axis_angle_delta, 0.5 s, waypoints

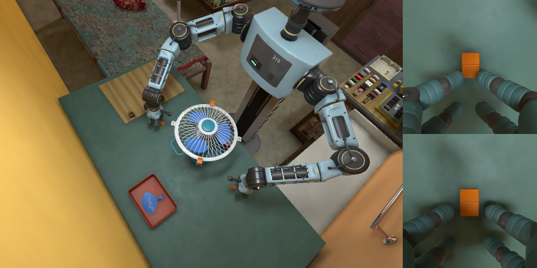R 566 -203 27, 0 0 -100, 79 61 0, 30, tips 19 -23 131, 19 23 131, -19 23 131, -19 -23 131. L 436 338 36, 0 0 -100, -78 -63 0, 12, tips 19 14 131, 19 -14 131, -19 -14 131, -19 14 131. Base. Camera 776 299 971, -34 -28 -89, -79 60 11

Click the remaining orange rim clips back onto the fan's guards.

right position: -0.1 0.0 -1.1; rotation: -0.16 -0.99 -0.03 0.1; gripper: 2.8; thumb: 0.0 0.3 0.0; index: 0.0 -0.2 0.0; middle: 0.0 -0.2 0.0; ring: 0.0 0.2 0.0
left position: -0.1 -0.1 -1.0; rotation: -0.15 -0.83 -0.54 0.1; gripper: 1.2; thumb: 0.0 0.0 0.0; index: 0.0 0.0 0.0; middle: 0.0 0.2 0.0; ring: 0.0 -0.2 0.0
base: 0.0 0.0 0.0
